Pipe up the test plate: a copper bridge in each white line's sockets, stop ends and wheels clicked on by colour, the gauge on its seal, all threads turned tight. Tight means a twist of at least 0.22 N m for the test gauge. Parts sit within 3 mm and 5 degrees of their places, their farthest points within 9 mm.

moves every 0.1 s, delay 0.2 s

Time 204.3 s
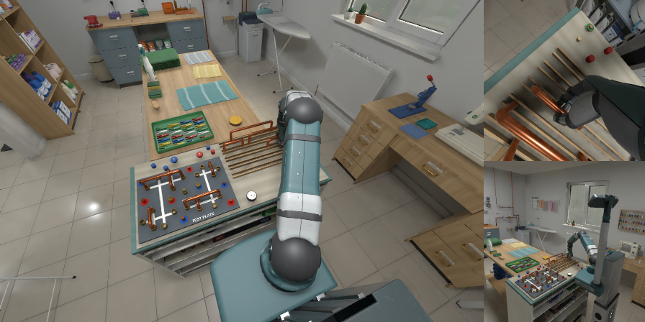C551 R552676436479580556528560425013t515533625i524560626m507560626e540574350 E479551

R500494500t500503499m500498499
R500489500
R499483499500499500500m499498499
R497480497500497500500i500498499
R487482489500491500500t500503499
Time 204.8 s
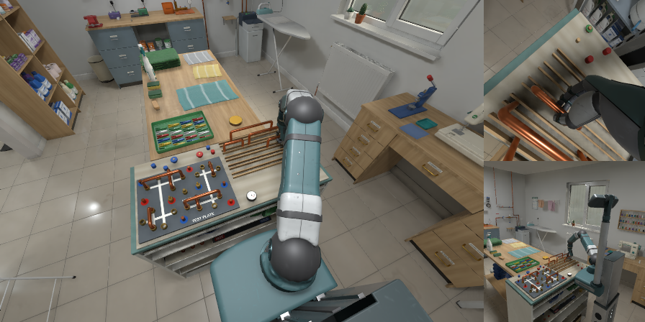C551 R552674436479580556528560425012t515533625i524560625m507560625e540572349 E479551

R474486479500485500500i500498500
R462488470500480500500t500504499i500498500
R454489464500476500500
R450490461499473500500
R449490460499472500500i499497499
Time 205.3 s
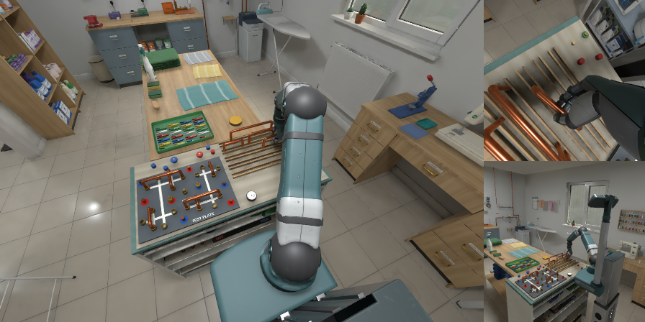C551 R542666427468580551543561433012t515533624i524560626m506560625e536561342 E479551

R449491460499471500500m501498499
R449491460499471500500
R450491461500471500500t501504499
R451491463500471500500t501505499
R451491464499470500500m500497499
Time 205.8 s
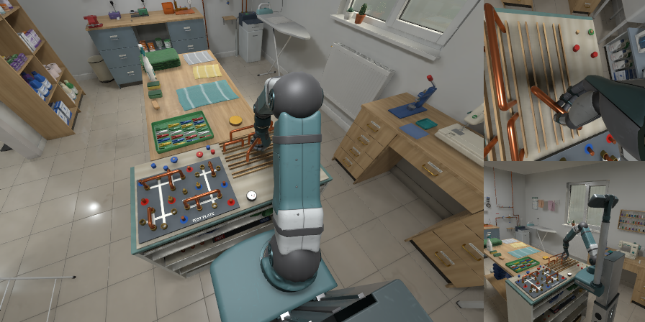C551 R514661406447580528570560462012t515533624i524560625m507560625e525547329 E479551

R451491465499470500500m499497499
R452491466500471500500i500496499
R453491466500471500500t500505499
R454492467500471500500
R454492468500471500500i499497500
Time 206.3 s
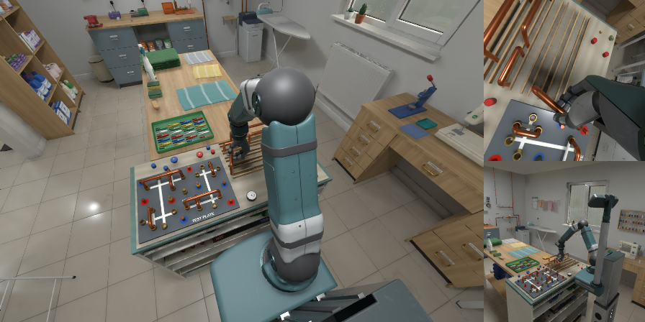C551 R489657387440580500580560500012t515533624i524560625m507560625e516540317 E479551

R454492468500471500500
R454492468499470500500
R454492468499470500500t500506499
R453492468500471500500i499496499
R453492468500471500500i499496498
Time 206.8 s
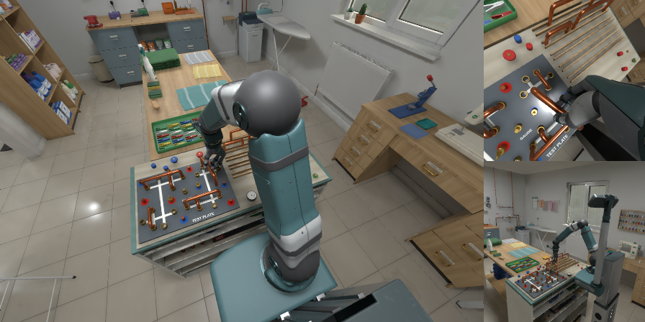C551 R463652367450580466566560545012t515533625i524560626m506560625e508538309 E479551

R453492468500471500500t501506498
R452492468500471500500
R452493467500471500500
R453495468500471500500
R455500469500471500500t501507498
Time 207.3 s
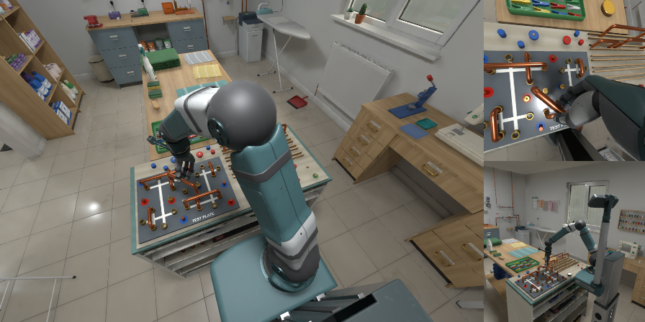C551 R441649350472580447538560570011t515533625i524559625m506560625e498539304 E479551

R458509471500471501500
R462518474500472501500m500497499
R470528480500475500500
R479534487500479500500
R488532493500485501500
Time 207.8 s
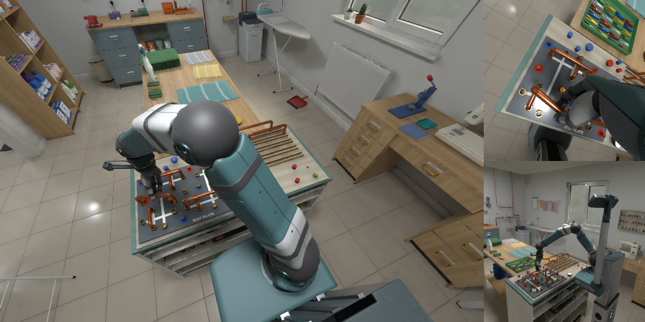C551 R417651332507580440492561579011t515534624i524560625m506560625e485546302 E479551

R495525497500491501500i500496499
R499516500500495501500
R500509501
hold
R500500500500500500500t501507498i499496498
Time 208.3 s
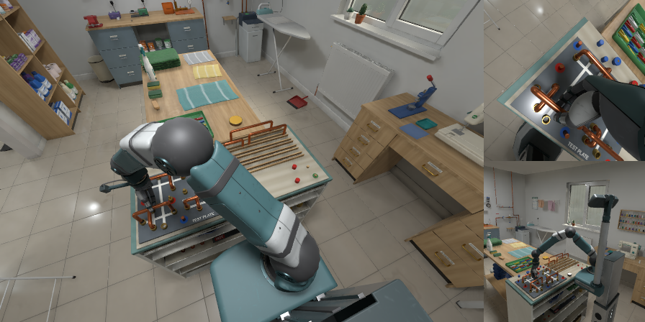C551 R412665328521580443473561575011t515534624i524560626m506560625e475554304 E479551

hold
Rm500496499
hold
hold
Ri499496499
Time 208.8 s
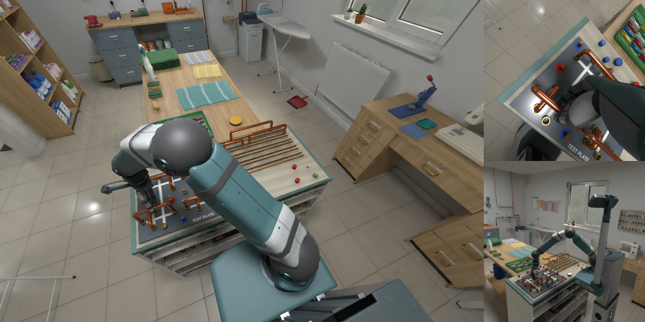C551 R412666328522580444472561574011t515534624i524560625m507560626e475554304 E479551

R500500500
R500503501
R501506501m500496498
R501507501500499499500
R500505500i499495499
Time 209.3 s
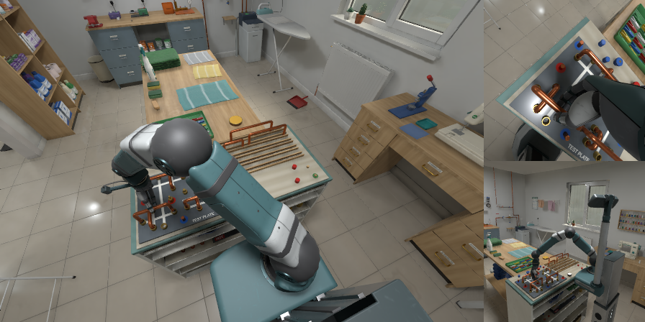C551 R411667328522580444472561574011t515534624i524560625m507560626e474555304 E479551

R500503500500500500500m499497498
R500502500
R501502500i500496499
R500501501t501508498
Rm500497499
